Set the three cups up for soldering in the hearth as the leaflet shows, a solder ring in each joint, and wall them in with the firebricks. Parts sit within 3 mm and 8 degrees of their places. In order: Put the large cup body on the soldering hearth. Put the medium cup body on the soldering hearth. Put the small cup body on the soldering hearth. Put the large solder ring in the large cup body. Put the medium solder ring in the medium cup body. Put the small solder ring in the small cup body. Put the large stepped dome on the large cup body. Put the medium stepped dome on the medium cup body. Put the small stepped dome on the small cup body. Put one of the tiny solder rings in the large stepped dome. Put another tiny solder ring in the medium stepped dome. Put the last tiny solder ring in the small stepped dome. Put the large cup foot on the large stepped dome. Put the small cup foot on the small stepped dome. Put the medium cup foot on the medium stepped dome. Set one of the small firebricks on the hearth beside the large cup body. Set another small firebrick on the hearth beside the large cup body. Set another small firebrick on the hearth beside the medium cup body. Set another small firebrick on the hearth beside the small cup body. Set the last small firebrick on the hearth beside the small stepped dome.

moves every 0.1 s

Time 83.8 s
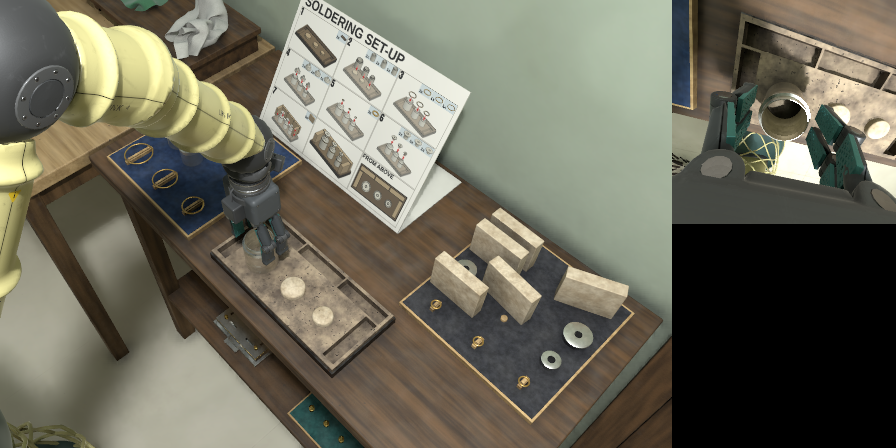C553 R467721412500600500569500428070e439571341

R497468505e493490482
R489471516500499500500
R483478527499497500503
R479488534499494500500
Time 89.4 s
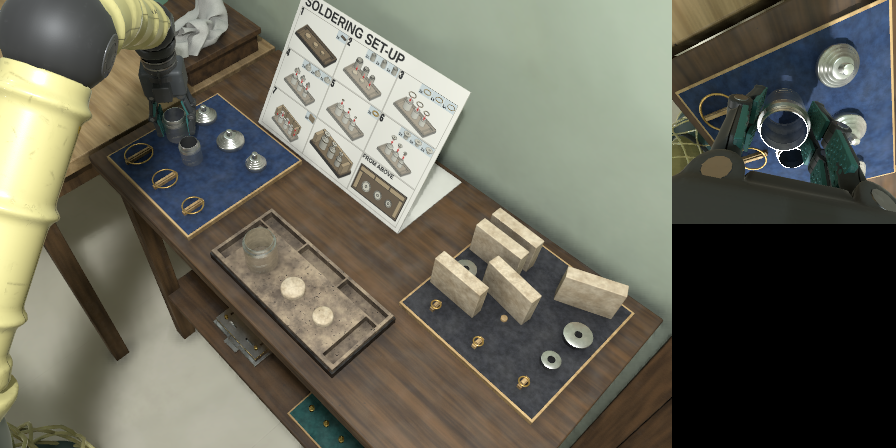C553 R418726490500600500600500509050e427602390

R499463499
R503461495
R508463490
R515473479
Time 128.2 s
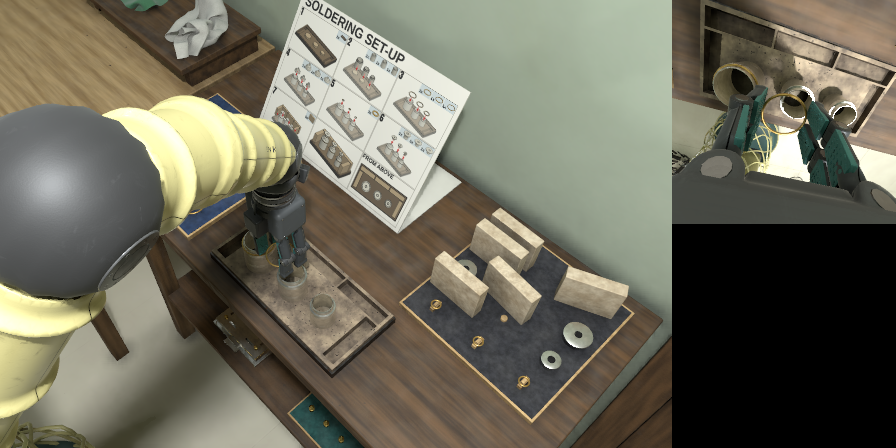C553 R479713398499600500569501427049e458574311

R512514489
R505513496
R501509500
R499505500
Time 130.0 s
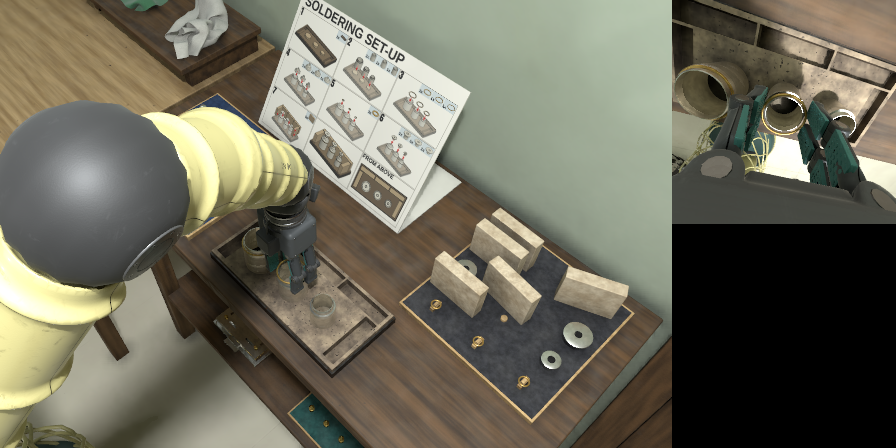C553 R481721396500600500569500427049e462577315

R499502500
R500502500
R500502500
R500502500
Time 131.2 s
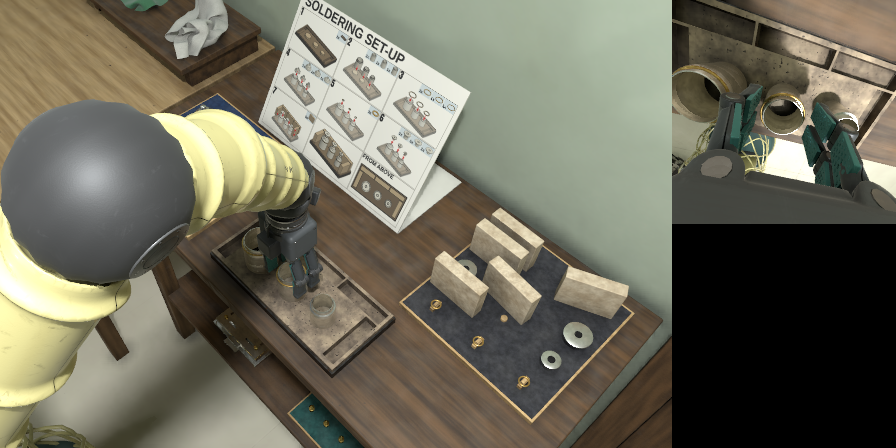C553 R482723396500600500569500427060e462577316

hold
R500497500e502500496
R500493500
R499486500
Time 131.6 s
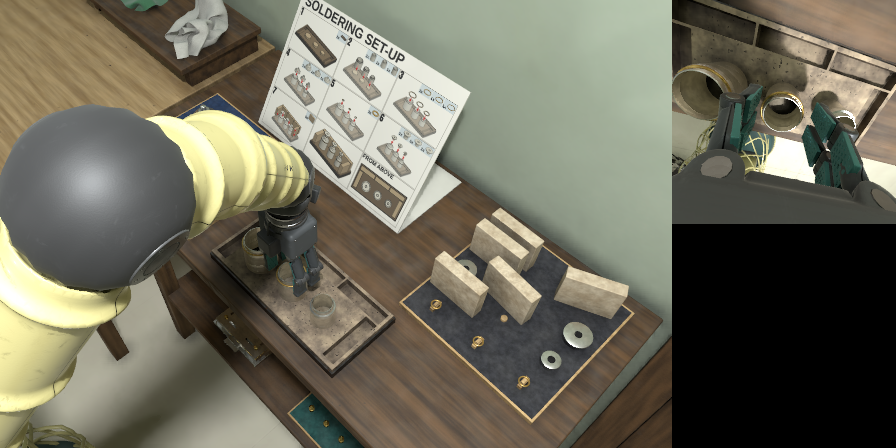C553 R482721396500600500569500427060e462577314

R497480502
R489480510
R479484518
R473490525e488495517
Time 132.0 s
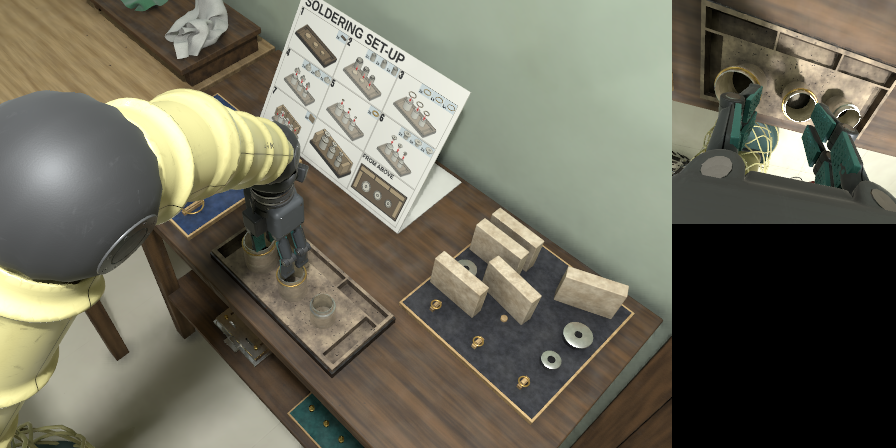C553 R477713400500600500569500427060e458574314

R470495529
R470499529
R469501530
R468500531e487500527
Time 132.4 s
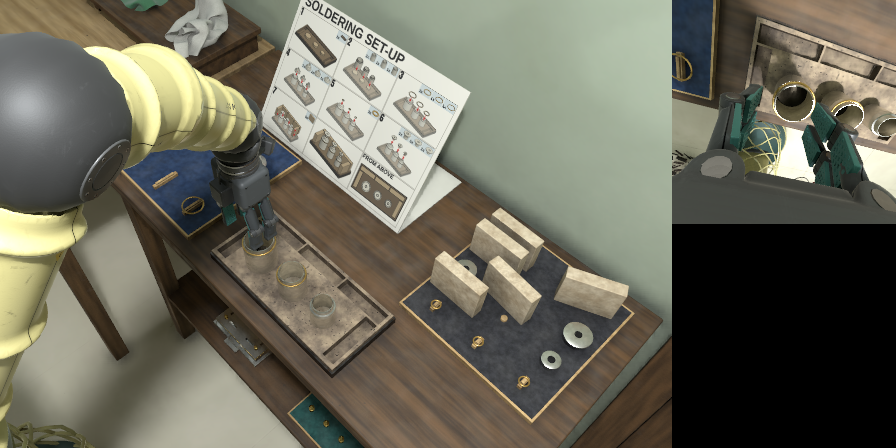C553 R462712415500600500569499427060e451572326

R468500531
R469501531
R469502531e486503528
R468503531
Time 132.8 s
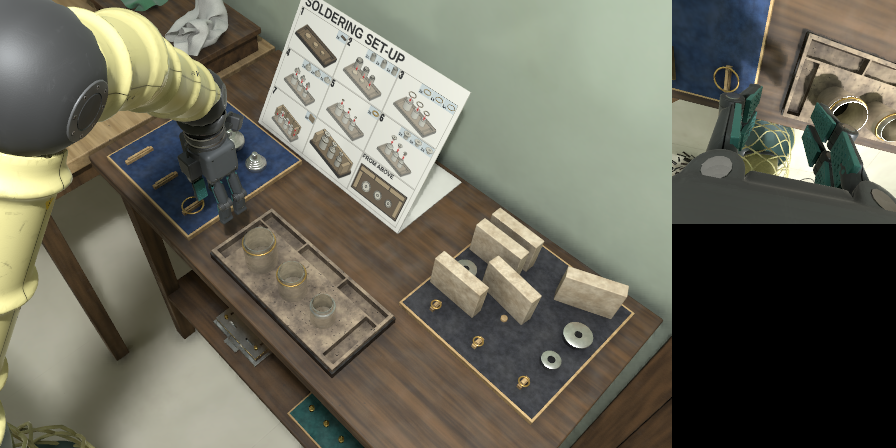C553 R448713429500600499569499427060e444573339

R468506530
R469509529e486508529
R471514527501500500495
R477520522
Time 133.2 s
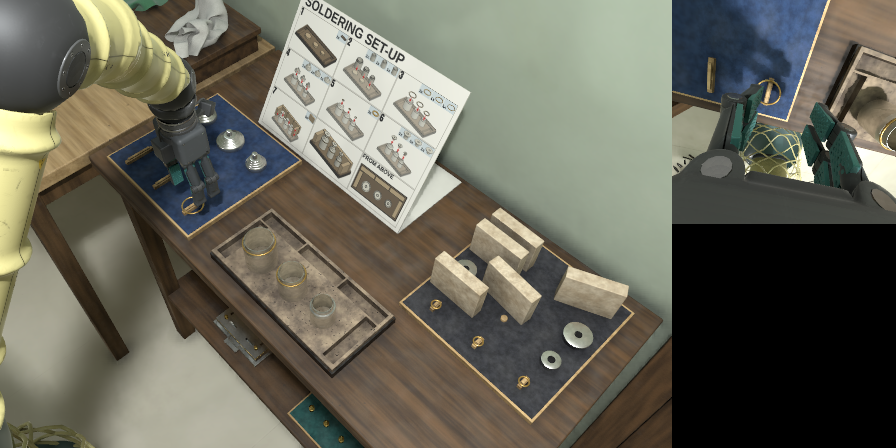C553 R434718441500600500569500427055e436576353

R481525517
R490526510
R497524502
R500517499
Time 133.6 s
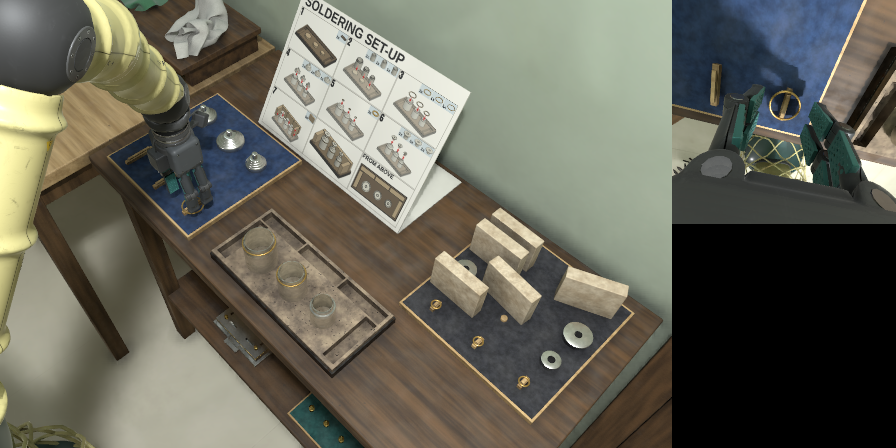C553 R430729445500600500569500427055e433581363

R499510499e505506505
R499506500500500500500
R500504500
R500502500
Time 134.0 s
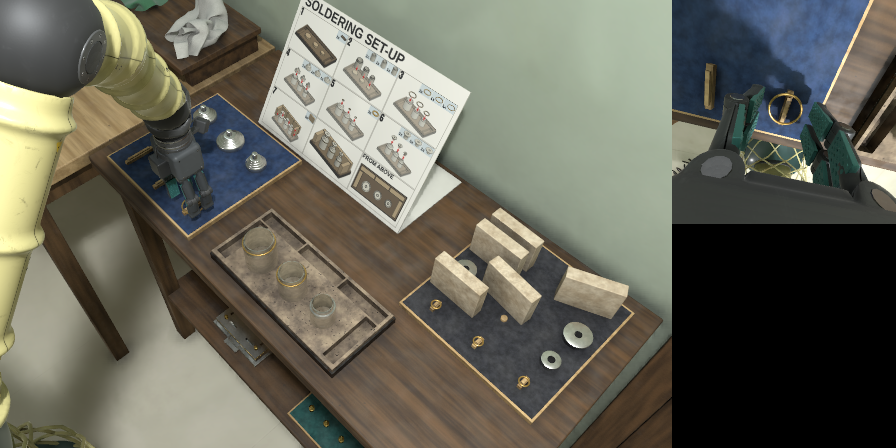C553 R430731445500600500569500427055e435583365

hold
hold
hold
R500502499
R500503499
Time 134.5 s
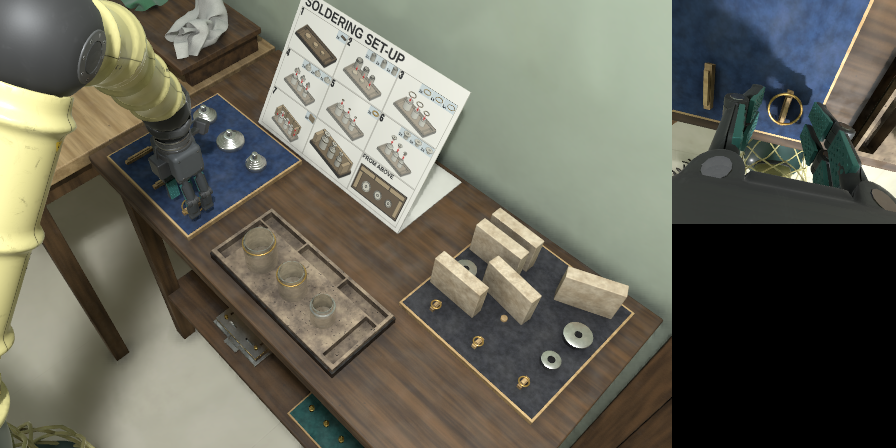C553 R430732444500600500569500427055e435583366

R500504500
R500505500
R500505500
R500505500
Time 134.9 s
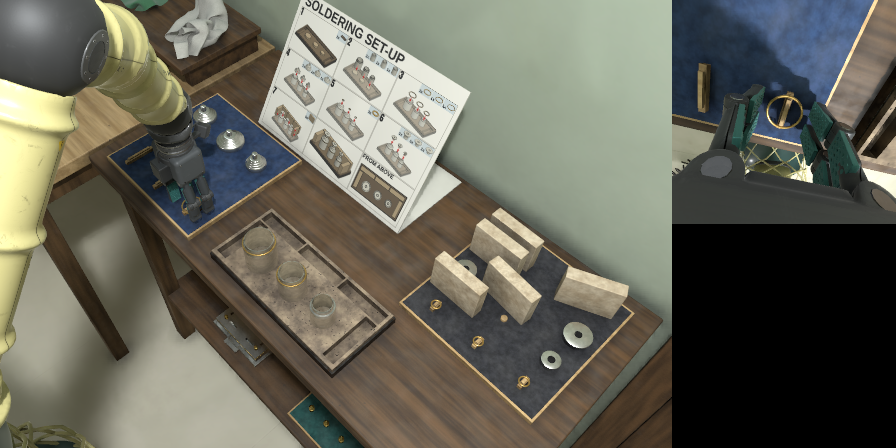C553 R430734444500600500569500427055e435584367

R499503500
R499502500
R500502500
R501502500
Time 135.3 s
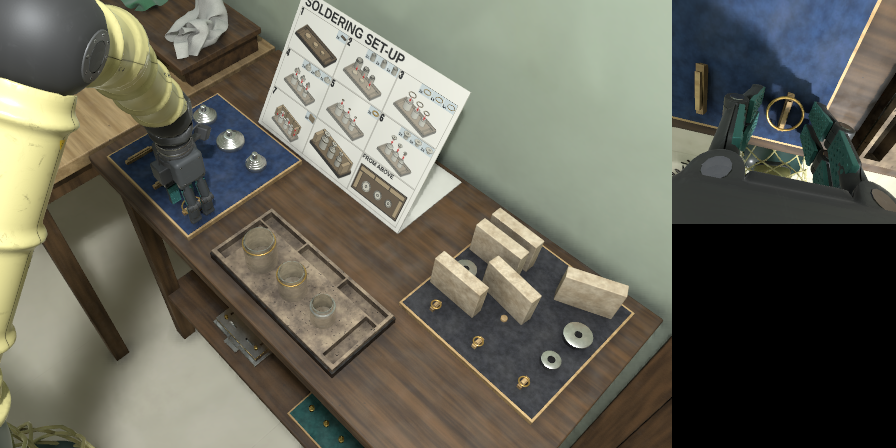C553 R430736444500600500569500427055e434585368

hold
R500500500500500500492
hold
hold
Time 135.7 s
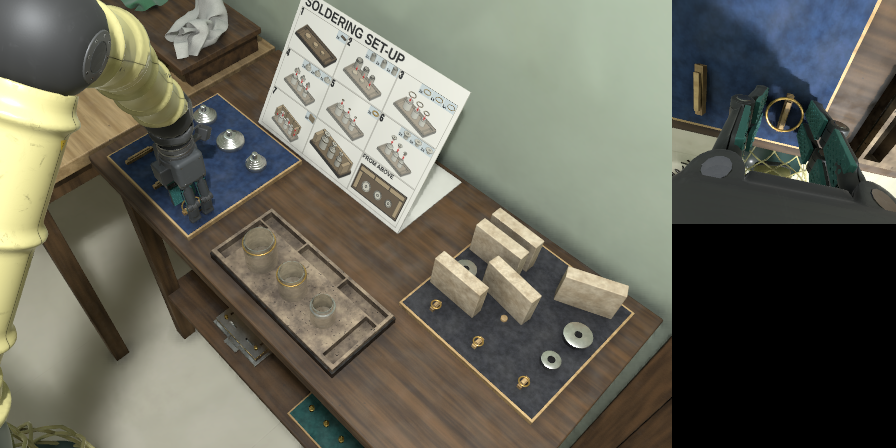C553 R430736444500600500569500427047e435585368

hold
R499500500500500500491
hold
hold
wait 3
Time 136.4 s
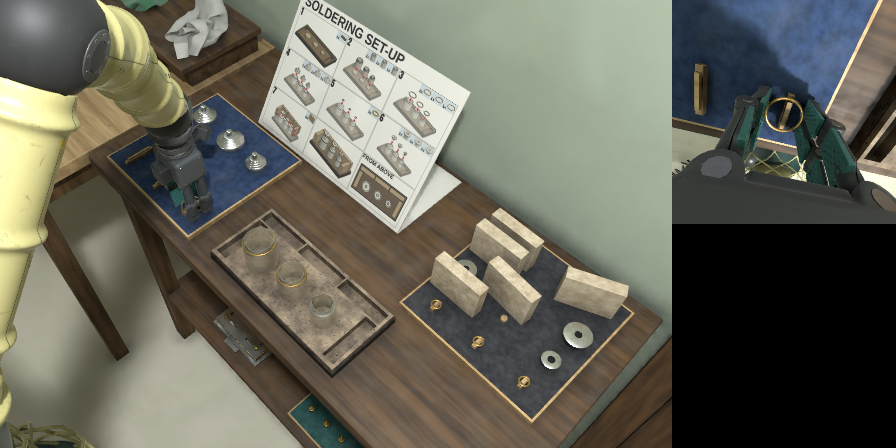C553 R430736444500600500569500427041e434585368

R500497500
R500494500
R500489500
R500484500
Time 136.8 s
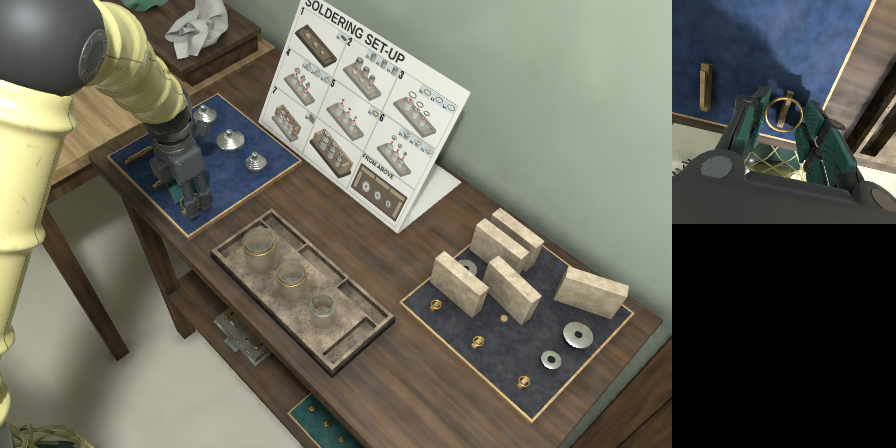C553 R430733444500600500569500427041e434584366

R500477500
R500472498
R505467495
R511465491
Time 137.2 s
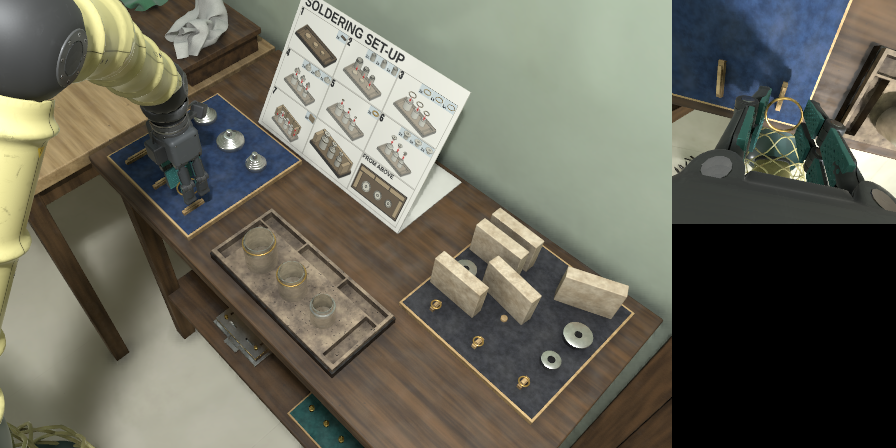C553 R432719443500600500569500427041e434578358

R519469484e513487467
R525477477
R529487472
R530494471
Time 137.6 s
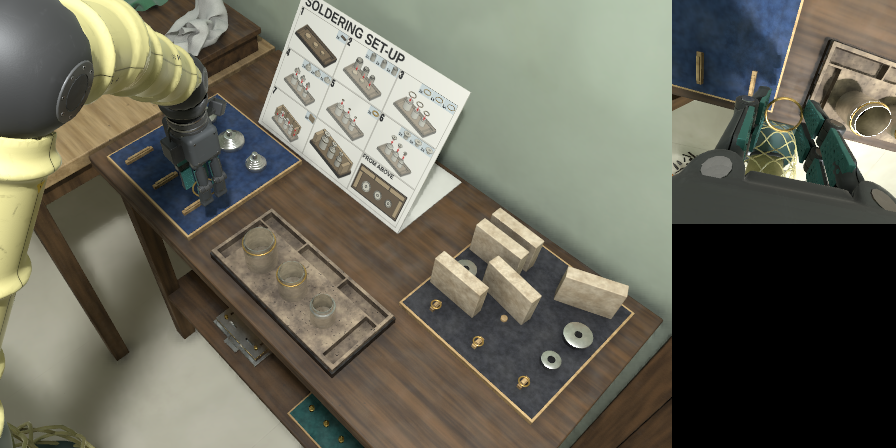C553 R443710432500600501569501427041e440573344

R530498470
R530500470e518498472
R530501469
R531501468
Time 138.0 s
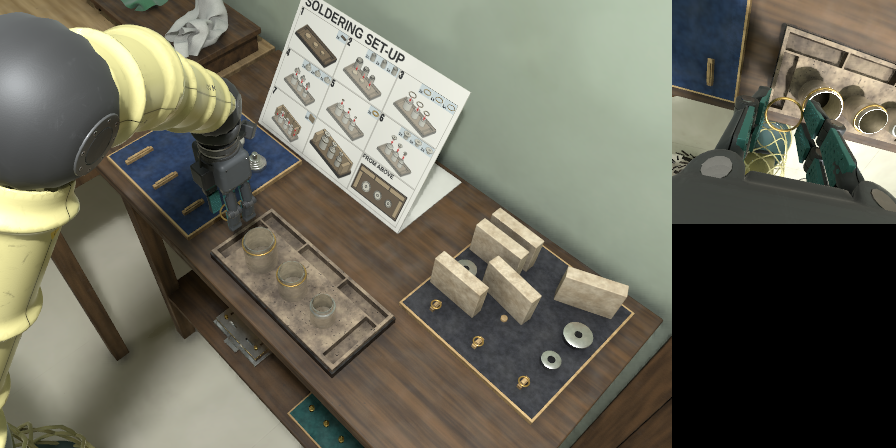C553 R457710419500600501569501427041e448572331

R531500470
R530500471e515502473
R531500471
R532501470
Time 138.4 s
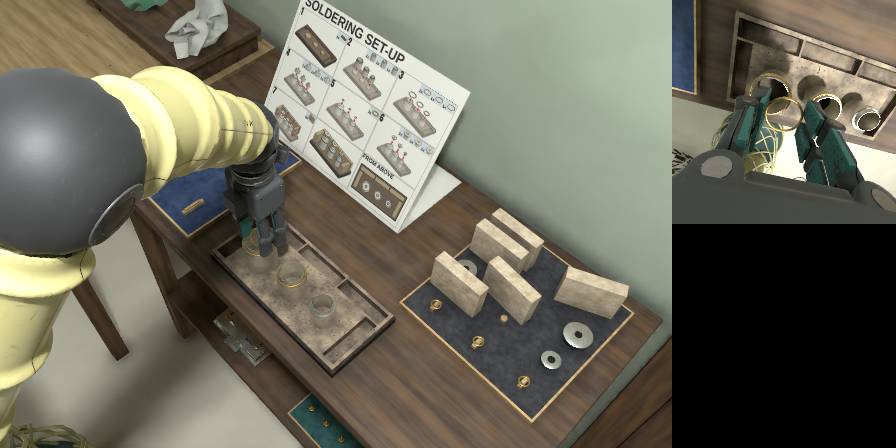C553 R471711405500600501569501427041e455573318

R532499471
R531497472e513503472
R531498471
R531501470
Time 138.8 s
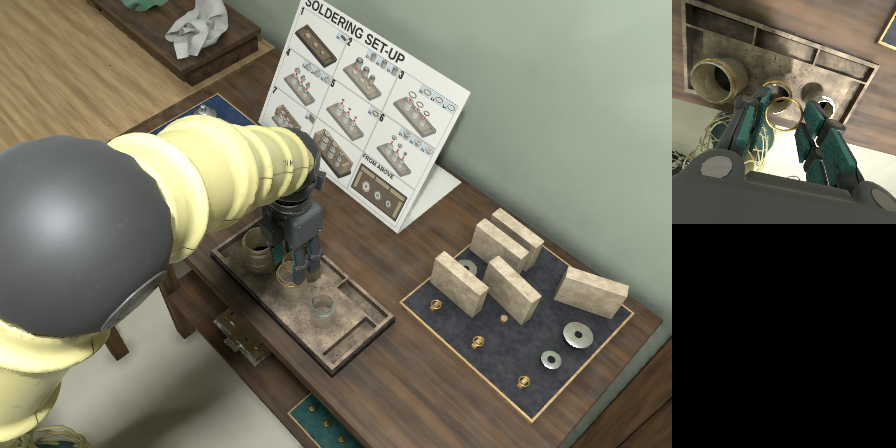C553 R486710392499600501569501427041e461574305

R529505472e511507476
R525509476
R516515483
R506519492
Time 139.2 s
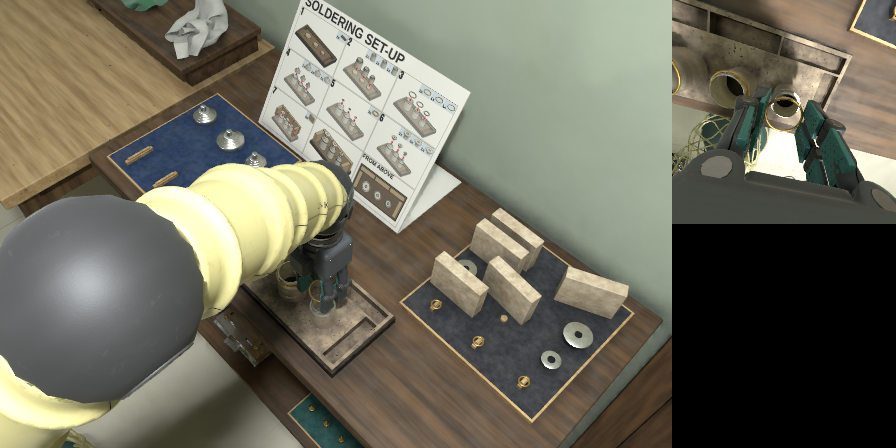C553 R495716383499600500569501427041e466578297

R500517499
R499511500
R499506500
R499503500
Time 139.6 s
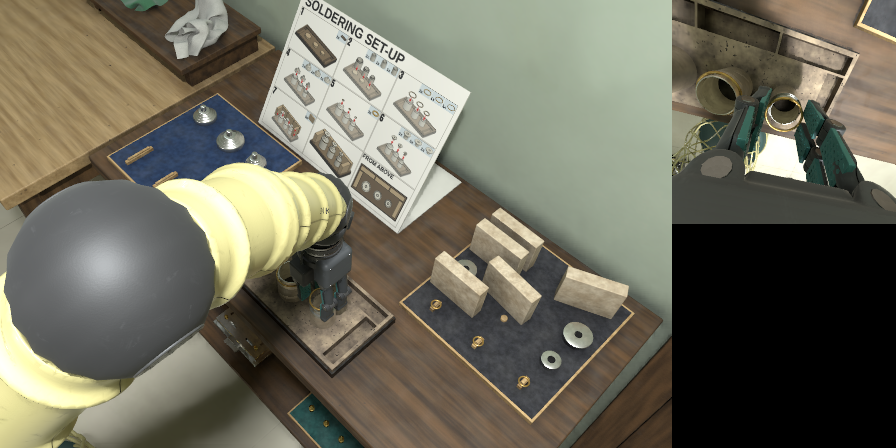C553 R495720383500600500569500427041e467579301

R499503501
R499503500
R500503500
R500502500
